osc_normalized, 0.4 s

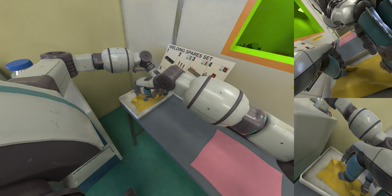R 489 408 67, -1 21 -98, -7 98 21, 42, tips 21 27 153, 30 89 154, 6 89 154. L 617 361 37, 1 -31 -95, -4 95 -31, 5, tips 20 -42 154, 29 -59 148, 6 -76 155. Base. Head 48 45. Camera 219 60 487, 47 53 -71, 74 -67 0

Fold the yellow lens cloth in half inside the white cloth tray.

[0.007, 0.019, -0.039, 0.000, 0.000, 0.000, 0.31, 0.000, 0.000, 0.000, 0.000, 0.000, 0.000, 0.000, 0.000, 0.000, 0.000, 0.000, -0.012, 0.000, 0.000, 0.000, 1.00, 0.000, 0.000, 0.000, 0.000, 0.000, 0.000, 0.000, 0.000, 0.000, 0.000, 0.000, 0.000, 0.000, 0.000]
